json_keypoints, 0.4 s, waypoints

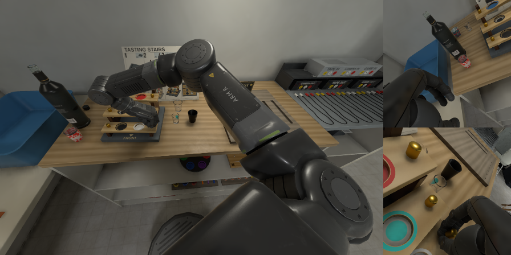R 507 -122 70, -1 2 -100, -31 -95 -2, 0, tips 15 42 123, 23 52 124, 6 51 124, -11 43 56, -22 42 51. L 401 298 236, 9 -2 -100, -96 26 -9, 26, tips 15 -26 125, 24 -67 126, 6 -67 125, -10 -40 66, -22 -39 59. Base. Head -34 46. Camera 80 -43 496, 54 -40 -74, -57 -82 3
{"right": {"points": [507.2, -124.6, 189.7, 509.6, -112.5, 69.9, 503.5, -131.5, 69.5], "thumb": [15.4, 41.6, 122.7], "index": [23.0, 51.7, 124.3], "middle": [6.3, 51.4, 123.9], "ring": [-10.5, 43.1, 55.7], "little": [-22.0, 41.6, 50.9]}, "left": {"points": [390.0, 300.8, 355.0, 378.3, 303.9, 233.4, 422.8, 292.1, 237.6], "thumb": [14.7, -26.1, 124.8], "index": [23.6, -67.3, 125.5], "middle": [6.1, -67.3, 125.5], "ring": [-9.8, -39.9, 65.9], "little": [-21.5, -39.5, 59.0]}, "base": [0.0, 0.0, 0.000], "head": [-0.601, 0.801]}

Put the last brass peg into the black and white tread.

{"right": {"points": [506.9, -124.6, 188.6, 512.3, -103.0, 69.0, 500.0, -141.0, 68.2], "thumb": [14.5, 28.6, 124.7], "index": [24.0, 64.8, 125.9], "middle": [6.2, 64.9, 125.6], "ring": [-10.4, 39.8, 65.7], "little": [-21.2, 38.9, 59.0]}, "left": {"points": [390.0, 300.7, 355.1, 378.3, 303.8, 233.5, 422.6, 292.1, 237.7], "thumb": [14.6, -26.2, 124.8], "index": [23.6, -67.1, 125.5], "middle": [6.1, -66.8, 125.4], "ring": [-9.9, -39.8, 65.9], "little": [-21.3, -39.5, 58.7]}, "base": [-0.1, -0.1, 0.000], "head": [-0.599, 0.800]}
